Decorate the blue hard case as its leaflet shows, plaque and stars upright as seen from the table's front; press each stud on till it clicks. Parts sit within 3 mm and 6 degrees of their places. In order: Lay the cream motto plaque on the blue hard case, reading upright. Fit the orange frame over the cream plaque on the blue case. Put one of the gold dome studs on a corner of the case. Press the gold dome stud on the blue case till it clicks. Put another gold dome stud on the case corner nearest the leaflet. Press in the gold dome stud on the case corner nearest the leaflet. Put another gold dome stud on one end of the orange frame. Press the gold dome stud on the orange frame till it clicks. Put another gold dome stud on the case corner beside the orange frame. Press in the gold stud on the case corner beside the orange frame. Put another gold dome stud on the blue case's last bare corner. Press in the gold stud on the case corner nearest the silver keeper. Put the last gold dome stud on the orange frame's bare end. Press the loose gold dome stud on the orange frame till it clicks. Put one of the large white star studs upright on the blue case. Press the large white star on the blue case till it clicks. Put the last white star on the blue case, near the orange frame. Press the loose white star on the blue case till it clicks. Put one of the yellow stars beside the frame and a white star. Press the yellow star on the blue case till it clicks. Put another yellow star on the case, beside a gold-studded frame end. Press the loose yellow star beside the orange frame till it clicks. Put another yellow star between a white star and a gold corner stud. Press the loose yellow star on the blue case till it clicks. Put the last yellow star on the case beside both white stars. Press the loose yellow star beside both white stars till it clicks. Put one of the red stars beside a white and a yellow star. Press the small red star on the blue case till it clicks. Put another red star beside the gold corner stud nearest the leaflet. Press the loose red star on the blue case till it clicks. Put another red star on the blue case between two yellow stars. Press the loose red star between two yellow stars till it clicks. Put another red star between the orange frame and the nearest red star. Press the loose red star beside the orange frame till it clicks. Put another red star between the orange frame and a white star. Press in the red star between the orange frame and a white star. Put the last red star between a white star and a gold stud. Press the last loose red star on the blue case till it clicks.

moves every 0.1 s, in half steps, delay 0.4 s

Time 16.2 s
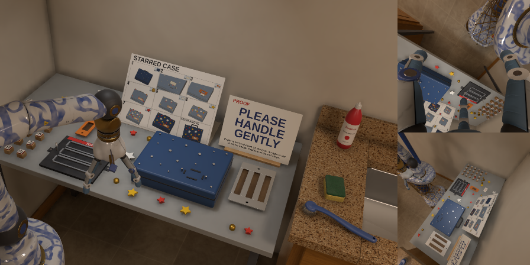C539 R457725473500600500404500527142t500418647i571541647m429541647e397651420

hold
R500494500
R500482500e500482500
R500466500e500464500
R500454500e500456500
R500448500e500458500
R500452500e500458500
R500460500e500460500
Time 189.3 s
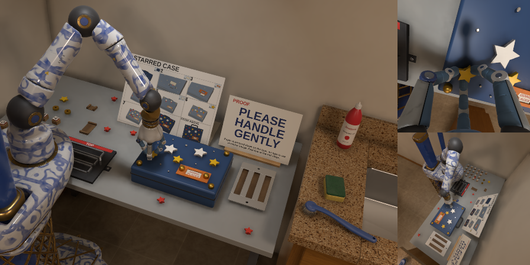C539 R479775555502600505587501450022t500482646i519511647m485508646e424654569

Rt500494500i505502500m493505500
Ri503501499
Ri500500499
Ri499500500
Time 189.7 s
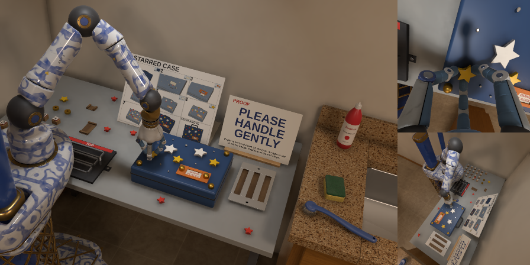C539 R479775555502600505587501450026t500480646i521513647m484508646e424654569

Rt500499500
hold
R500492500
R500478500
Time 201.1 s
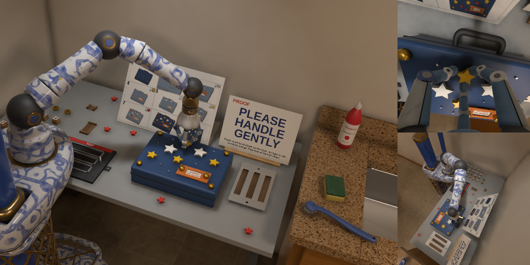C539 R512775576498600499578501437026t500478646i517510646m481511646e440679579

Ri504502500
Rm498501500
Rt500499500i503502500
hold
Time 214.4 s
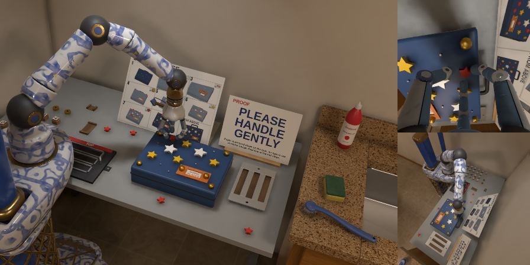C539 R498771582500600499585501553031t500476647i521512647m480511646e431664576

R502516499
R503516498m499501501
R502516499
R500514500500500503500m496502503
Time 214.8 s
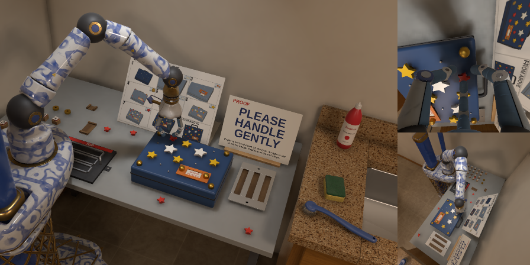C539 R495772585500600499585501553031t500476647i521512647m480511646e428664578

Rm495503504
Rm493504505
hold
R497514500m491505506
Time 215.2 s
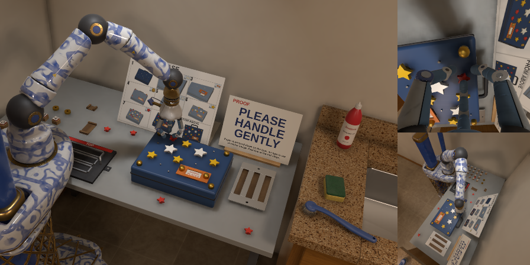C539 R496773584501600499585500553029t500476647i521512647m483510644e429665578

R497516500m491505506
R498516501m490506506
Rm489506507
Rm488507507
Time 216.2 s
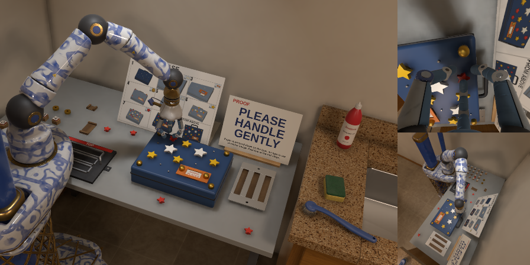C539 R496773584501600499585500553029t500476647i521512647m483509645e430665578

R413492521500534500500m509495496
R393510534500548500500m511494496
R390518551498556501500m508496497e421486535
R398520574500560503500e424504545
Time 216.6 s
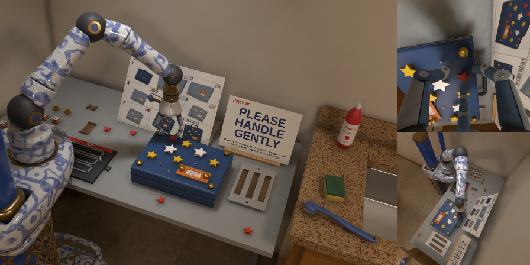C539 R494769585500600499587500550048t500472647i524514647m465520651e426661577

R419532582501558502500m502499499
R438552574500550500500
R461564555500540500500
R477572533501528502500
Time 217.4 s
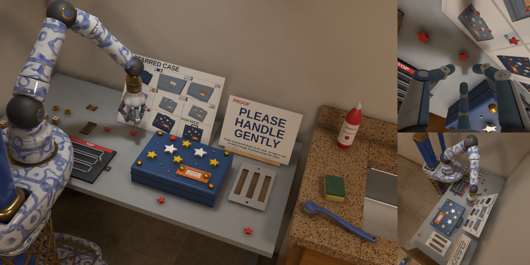C539 R458780609500600499598500479040t500472647i524514647m476514647e401662592

hold
hold
R500510497500504500500t500503500i497498500m502499500
R499520496t500505500i495497500m504497500
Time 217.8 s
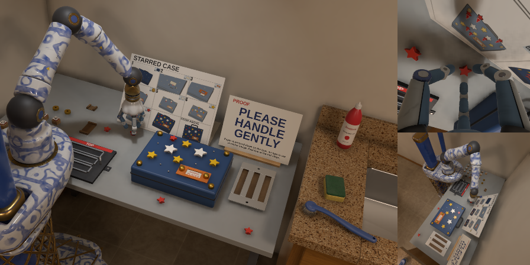C539 R457791611500600500596500472040t500472647i524514647m476514646e404669597

R499522498500502500500t500505500
R500516500t500505500i495497500m504497500
R500508500t500505500i495497500m504498500
Rt500505500i495497500m504498500
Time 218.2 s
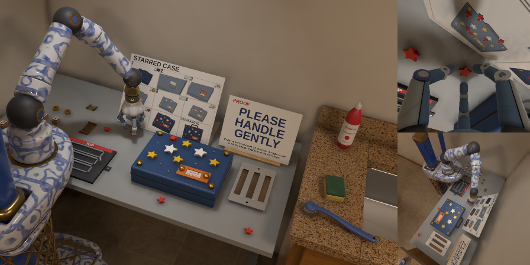C539 R457792611500600500596500471039t500473647i524514647m476514646e404669597

Rt500505500i495497500m504498500
R500500500t500505500i495497500m504498500
Rt500501500i499499499m505498500
Rt500503498i495497497m504498498
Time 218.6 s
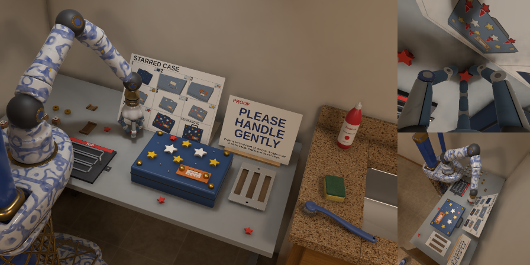C539 R457796611500600500595500470027t500479647i518510647m481511647e406671598

R500498500m504497497
R502480496500502500500
R504460489500504500500
R511446464500510500500
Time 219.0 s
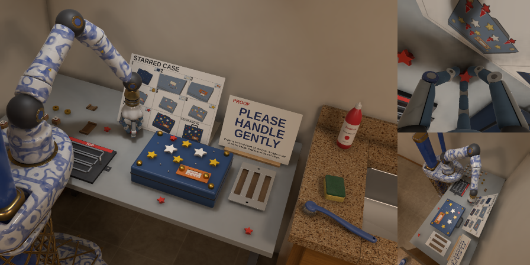C539 R457796611500600500596500470020t500483647i515508648m483510647e406671598

R519442438500518500500e494458469
R527442417498524501500
R538444408498528501500
R555446413498532501500
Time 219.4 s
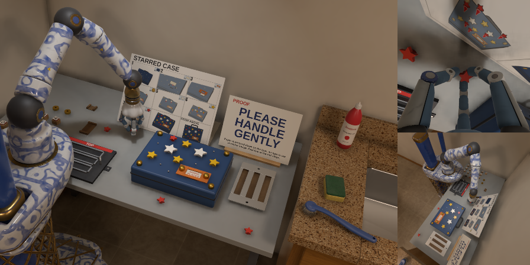C539 R457791610500600500595500469019t500483646i514508647m484509646e404668596

R568448424498532501500
R574456442497526500500
R570466457497520500500
R559486468500514500500
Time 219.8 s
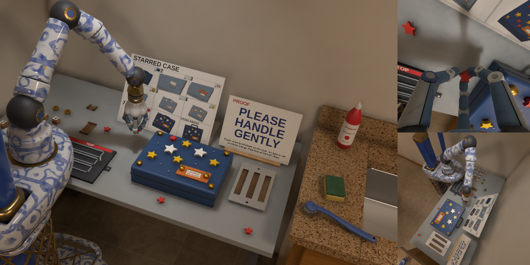C539 R463779593500600501588500453019t500483646i514508647m484509646e405659588

R543504477500508500500
R525518486
R509524496
R501516502
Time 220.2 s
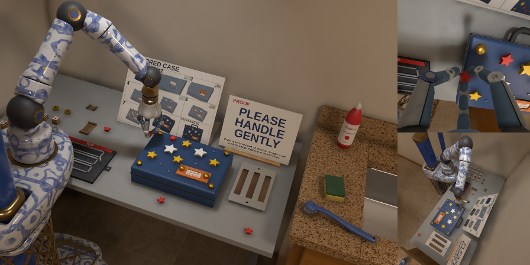C539 R478769579500600500577500436019t500483646i514508647m484509646e413658583

hold
hold
hold
R503502500501500502500
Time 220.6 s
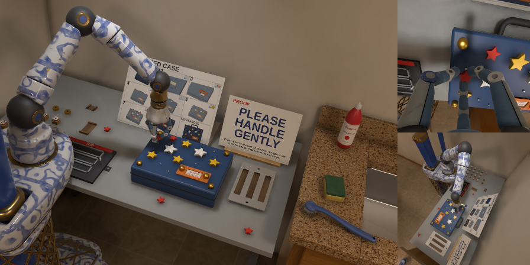C539 R484772576499600500575500433019t500483646i514508647m484509646e419662583

R504504502502500503500
R503504500502500503500
R500504500
R498506501
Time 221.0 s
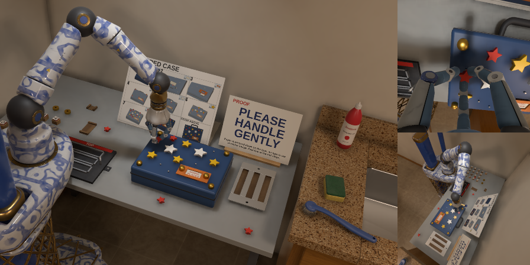C539 R484773576500600500575500433019t500483646i514508647m484509646e419662583

R501506502
R500508500
R500508500
hold
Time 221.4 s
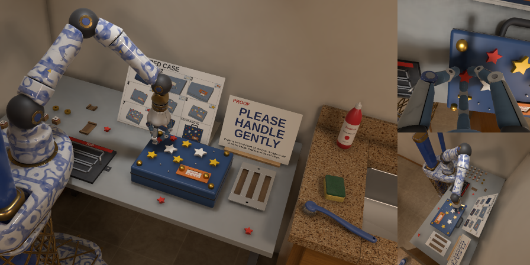C539 R485774576498600501575502433019t500483646i514508647m484509646e421663583

hold
hold
Rt500502499i498499499m502499499
Rt500501500i499500500m501500500
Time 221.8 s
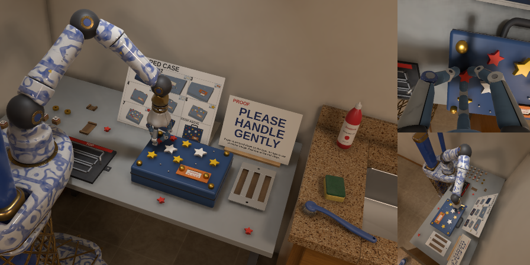C539 R485775576498600501575503433019t500483646i514508647m484509646e422664583

Rt500499500i501501500m499500500
Rt500498500i502501500m498501500
Rt500497500i502501500m498501500
Rt500497500i503501500m497502500
Rt500496500i505503500
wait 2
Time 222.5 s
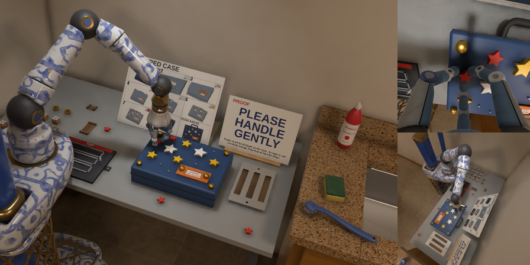C539 R485775576498600501575502433022t500481646i516509647m482510646e422664583

Rt500499500
hold
hold
R500492500e494500505
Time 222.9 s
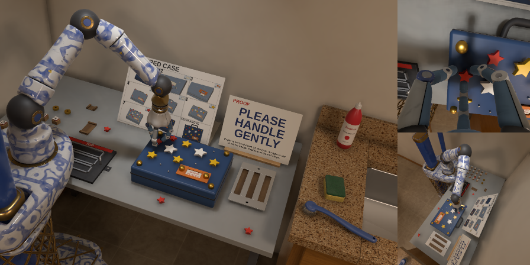C539 R485775576498600501575502433030t500477646i520512647m480512646e422664583

R500478500
R502474506
R506482515
R509492521
R507504520
R504510512
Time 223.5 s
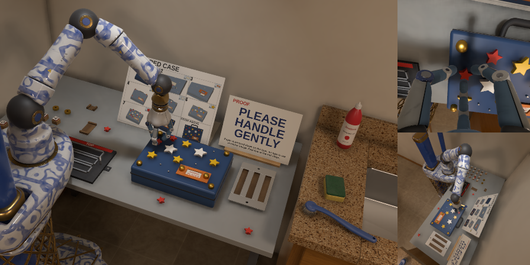C539 R485773576498600501575502433032t500476647i521512647m479512646e420663584

R501514502
R500516497
R499516496
R499518498m498502502
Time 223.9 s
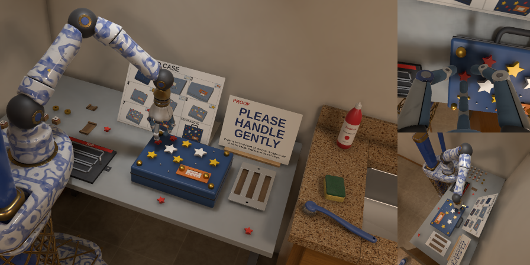C539 R486771580498600501575502434032t500476647i521512647m479512646e420664585

hold
Rm495505505
hold
Rm494506506
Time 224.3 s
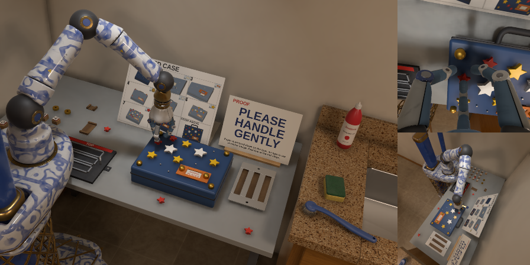C539 R486773580498600501575502433030t500476647i521512647m482510644e421665585

R498500504t500496500i503502500m489509506
R495478504m487510506
R478470511502498499500m487510504
R454476525502496499500m497502500
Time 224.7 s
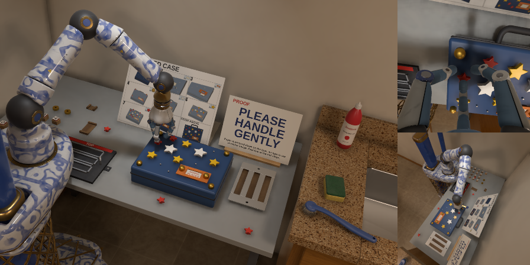C539 R486774579498600501574502433029t500476647i521512647m483509643e421665585

R429494542500492500500m503497498
R409510556500488500500m505496498
R399520562500488500500m504497498e429486519
R396526561500486500500m502498499
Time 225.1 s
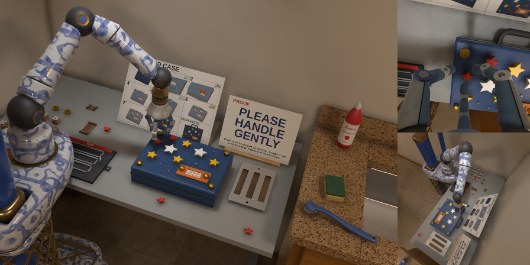C539 R483769582499600501575502434044t500473647i523514647m471519649e418662584

R395532560497484500500
R396534561497486500500
R399538559500486500500
R407540553500488500500
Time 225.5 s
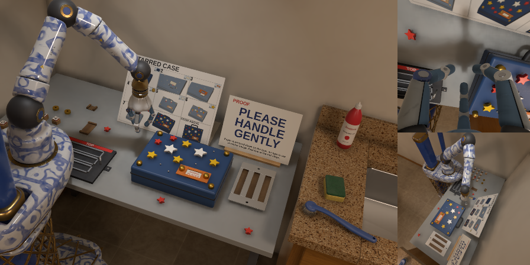C539 R463772594499600501581501441040t500472647i524514647m475515647e404657587

R422542546500492500500
R441542535500494500500
R461540522501496502500
R482536509
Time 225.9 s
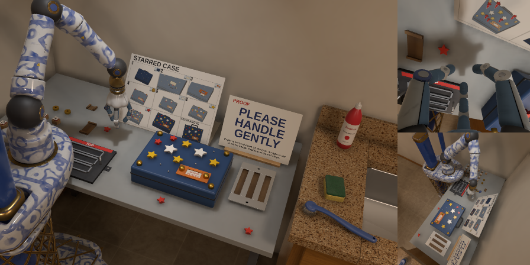C539 R440780607500600500587500450040t500472647i524514647m475514647e390657590

R495524504
hold
hold
hold
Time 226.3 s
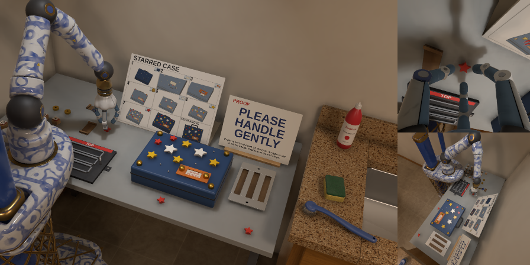C539 R429790614500600499589500454040t500472647i524514647m475514647e384662595

R502500499
R502506499t500505500i495497500m505497500
R500516500500502500500
R501520502t500505500i495497500m505497500
R500518500t500505500i495497500m505497500e503514510
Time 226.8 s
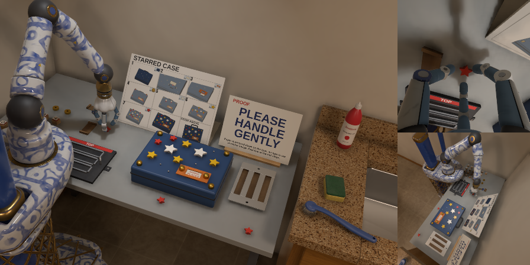C539 R429792614500600500589500454040t500472647i524514647m475514647e385663596

R500512500t500505500i495497500m505497500e500510507
Rt500505500i495497500m505497500e501504502
Rt500505500i495497500m505497500
Rt500501500i499499499m501499499
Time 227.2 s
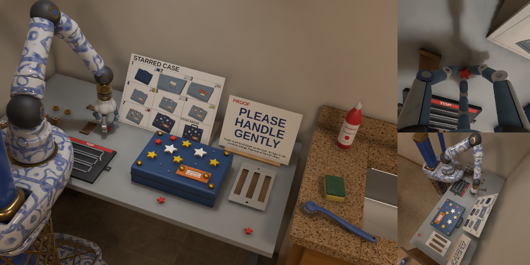C539 R429795614500600500588500453030t500477647i519511647m480512647e386665597

Rt500503498i495497497m505497497
hold
hold
R505476496500504500500
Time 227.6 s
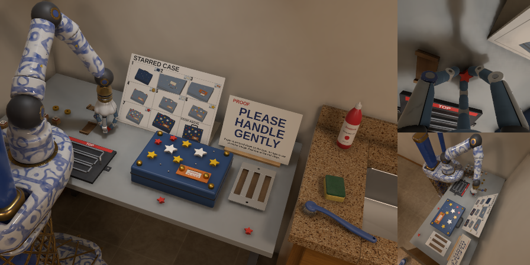C539 R429796615500600500588500453020t500482647i515509648m484509647e386666598

R512452486500508500500
R527440459502520499500
R544440429502534499500
R556448405500548500500
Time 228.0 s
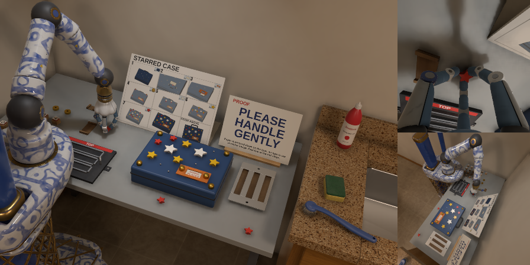C539 R429796614500600500588500453019t500482646i515508647m485509647e386666598

R563458392500556500500
R571464391500562500500e536482475
R576466392500566500500e541492484
R586466398500568500500e550500490
